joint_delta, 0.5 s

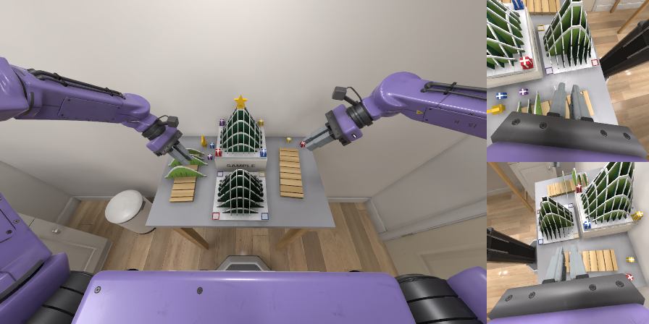R joints 159 53 20 111 1 -69 121, 459 -201 1131, 0 64 -77, 100 0 0, 13. L joints 148 20 3 104 34 -72 74, 456 198 1045, -21 -53 -82, -93 37 0, 13. Torso joints 796. Base. Head 0 54. Camera 123 0 1502, 58 0 -81, 1 -100 0

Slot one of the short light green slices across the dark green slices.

L521536417530526620523500 B500500500 E501499
